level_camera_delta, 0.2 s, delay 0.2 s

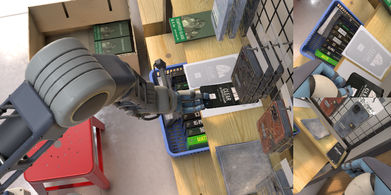R -16 764 -51, 0 100 0, 98 0 18, 81, tips 13 -10 103, 18 89 104, 3 90 105, -11 90 102. L 107 884 375, 97 15 18, 17 -98 -10, 0, tips 12 -33 104, 14 -42 105, 3 -41 104, -11 -37 101. Camera 1553, -5 92 39, 100 5 0

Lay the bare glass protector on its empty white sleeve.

R500500500500500500500 L500509501495499513500t501484493i502512495m500502499r501501500
